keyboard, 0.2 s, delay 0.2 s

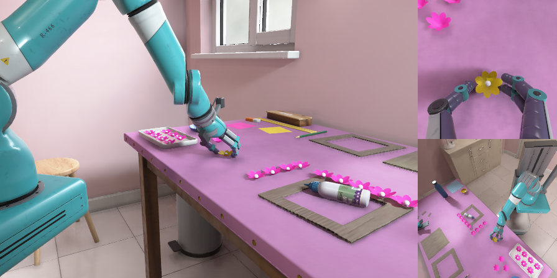R 40 236 791, 40 77 49, 86 -12 -50, 39, tips 0 -26 122, 10 27 123, -10 27 123. Camera 252, 0 25 97, 100 0 0

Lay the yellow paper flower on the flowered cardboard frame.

> r1 x7 thumb 0 6 -1 index 0 -4 0 middle 0 -4 0
